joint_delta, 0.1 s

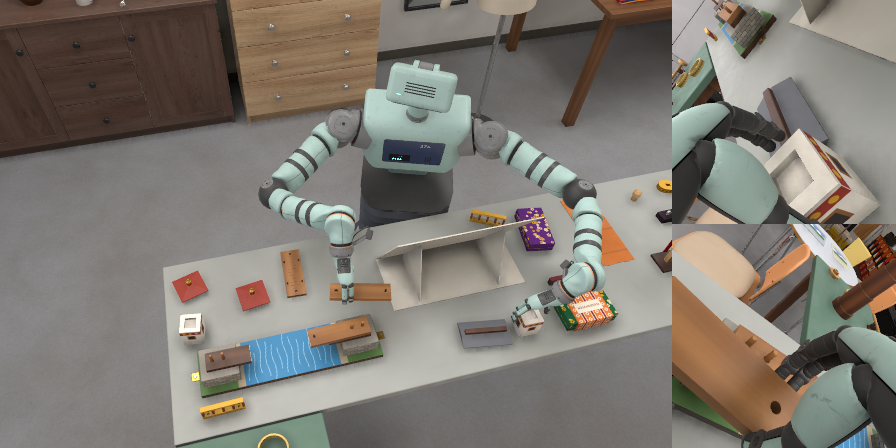R joints 77 54 -39 101 85 -101 80, 625 -158 141, 1 5 -100, 99 12 2, 44, tips 13 9 104, 18 66 105, 3 66 105. L joints 72 74 -51 70 -86 87 89, 602 353 70, 0 0 -100, -31 95 0, 81, tips 12 9 104, 18 -87 104, 4 -88 105. Torso joints 141. Base. Camera 1451 -109 1445, -63 -6 -78, -10 99 0

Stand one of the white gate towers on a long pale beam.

R500500500500500500500485t501523496i499487498m500492498 L490494500497502489497500t500500500i500499500m500500500 B500500500
